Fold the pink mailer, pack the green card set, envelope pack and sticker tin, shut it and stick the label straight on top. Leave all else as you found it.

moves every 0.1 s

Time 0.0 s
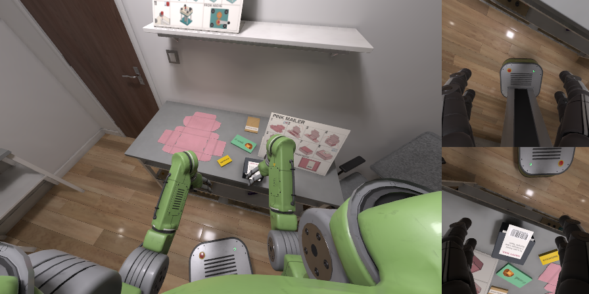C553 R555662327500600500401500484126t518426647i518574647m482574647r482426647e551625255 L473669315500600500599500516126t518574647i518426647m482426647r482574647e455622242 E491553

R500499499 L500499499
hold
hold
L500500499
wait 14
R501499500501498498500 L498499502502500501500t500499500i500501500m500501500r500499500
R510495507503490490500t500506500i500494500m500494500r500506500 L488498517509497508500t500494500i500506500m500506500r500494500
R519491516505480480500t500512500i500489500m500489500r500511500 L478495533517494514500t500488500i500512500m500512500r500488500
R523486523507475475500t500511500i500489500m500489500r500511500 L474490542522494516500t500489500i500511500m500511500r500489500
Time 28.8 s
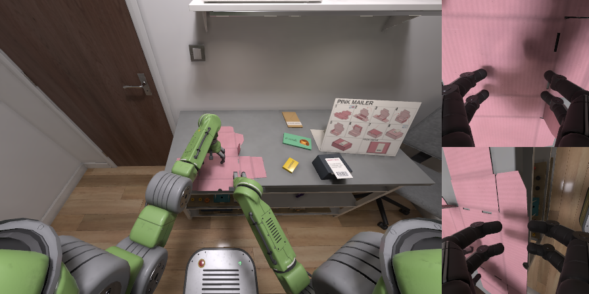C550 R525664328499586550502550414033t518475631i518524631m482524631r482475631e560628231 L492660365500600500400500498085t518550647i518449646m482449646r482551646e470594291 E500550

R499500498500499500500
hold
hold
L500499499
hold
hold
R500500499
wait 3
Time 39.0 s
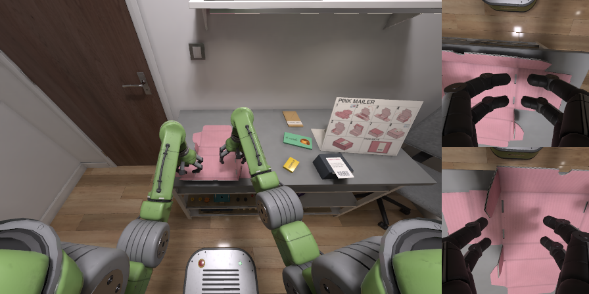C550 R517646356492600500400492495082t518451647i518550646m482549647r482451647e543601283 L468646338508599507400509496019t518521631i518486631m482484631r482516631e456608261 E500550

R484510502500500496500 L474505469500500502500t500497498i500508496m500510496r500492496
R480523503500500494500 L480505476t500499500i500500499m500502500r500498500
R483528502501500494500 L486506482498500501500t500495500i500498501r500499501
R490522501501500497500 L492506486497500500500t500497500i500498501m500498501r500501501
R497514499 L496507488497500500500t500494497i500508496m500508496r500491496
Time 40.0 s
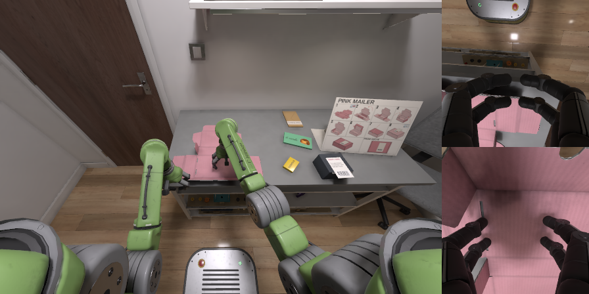C550 R510661357500600500400500495082t518451647i518549646m482549647r482451647e537607286 L456652322507600502400507495010t518513630i518487631m482487630r482513630e455612247 E500550

R501511499 L498512492
R501512499 L499518494499500500500
R501512499 L500523497
R500512499 L500526498
R501514499 L500521500
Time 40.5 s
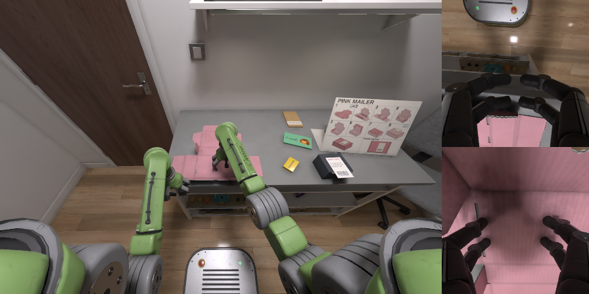C550 R509665358500600501400500495081t518451647i518549646m482548646r482450646e537609286 L455662320507600500400507495011t518513631i518487631m482487630r482513630e455617245 E500550

R501514499 L500511501
Rr500501501
Ri500500501
Rr500502501 L501501501
Rm500502500 L494501506500501500500
L481500515500504500500
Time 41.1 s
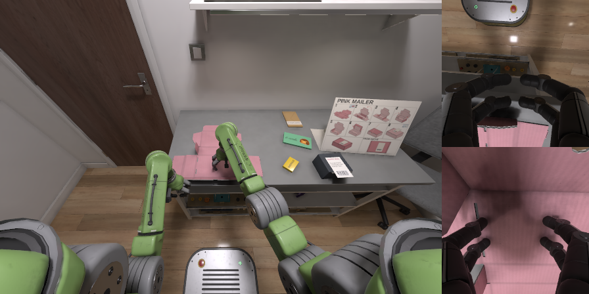C550 R509665359499600501400500495081t518451646i518549646m482548646r482450646e537609287 L455665321507600501400507496011t518513631i518487631m482487630r482513630e455618246 E500550

Ri500501502m500502501 L477500523500505498500
Rr500502502 L484501527500503493500
Rt500499500 L494502530500501489500
Rm500503501 L501501532500500488500
Rr500502501 L508501533500500488500
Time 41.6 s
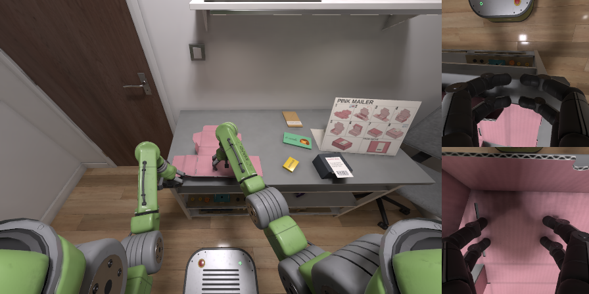C550 R509665359499600501400499495082t518451646i518549647m482548647r482450646e537609287 L449665334520598500402520501011t518513631i518487631m482487630r482513630e451617261 E500550

Rm500503500 L515502532500500488500
Rr500503501 L521502528500500490500
L524502523500499492500
L523501522500499493500m500499501
L520501523
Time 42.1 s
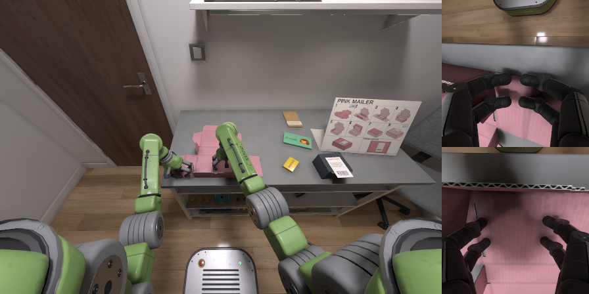C550 R509665359499600501400499495082t518451646i518549647m482549647r482450646e538609287 L459666347537593500407537500011t518513631i518487631m482487630r482513630e450616273 E500550

Rt500501500 L517500520501500498500
L518501512501500499500
L518501502i500499500
Rm500503499 L519501493
L517501488
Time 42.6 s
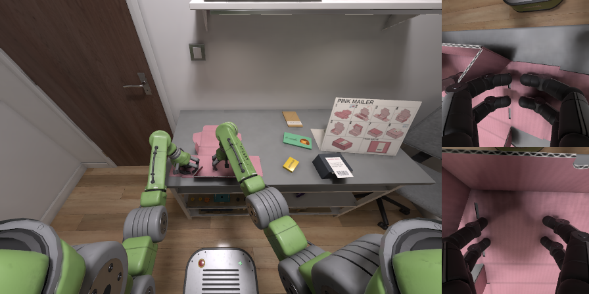C550 R509665358499600501400499494081t518451646i518549647m482550647r482451646e537609287 L468666351539592500408539501010t518513631i518488630m482486631r482513630e452616275 E500550

Rr500504502 L515500488
Rm500499500 L511501491
Ri500502501m500498501 L506501496
L500496503i500498501
Rm500498500 L493485513
